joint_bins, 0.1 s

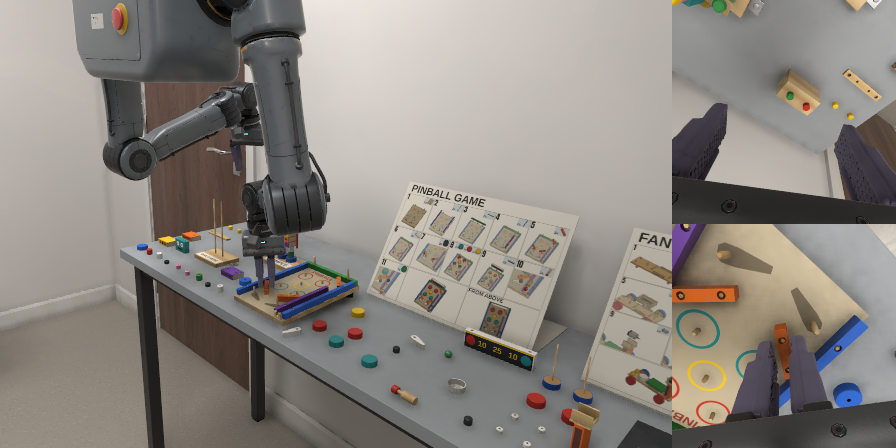R joints 0 15 -56 96 -32 -81 39, 238 -2 45, 7 0 -100, -76 64 -5, 15. L joints -3 4 4 120 4 -104 19, 434 302 251, 22 7 -97, -43 90 -4, 94. Torso joints 616. Base. Camera -486 -938 536, 68 67 -28, 71 -71 3

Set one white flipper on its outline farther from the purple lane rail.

117 131 149 138 116 126 117 68 128 128 128 128 128 128 128 255 128 128 128 128
